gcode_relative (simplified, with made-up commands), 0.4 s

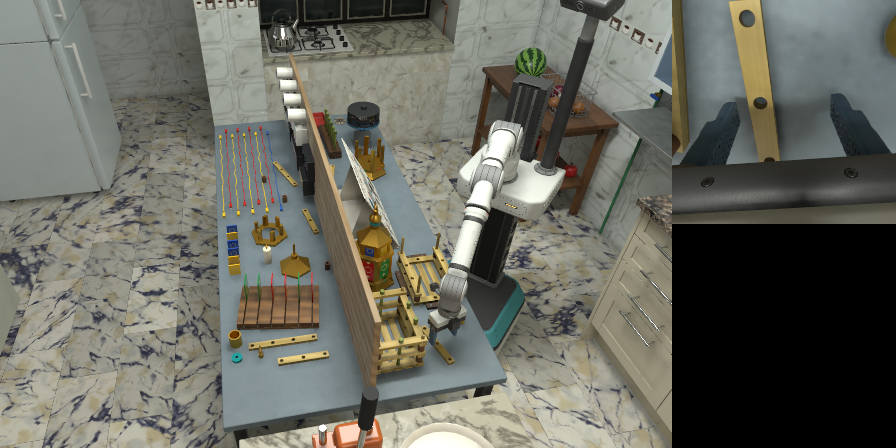R 776 152 37, -1 0 -100, -89 45 1, 74. Base. Camera 1823 480 1369, -62 -45 -64, -58 81 0

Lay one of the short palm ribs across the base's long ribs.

G91 G1 X0.6 Y0.3 Z-20.6
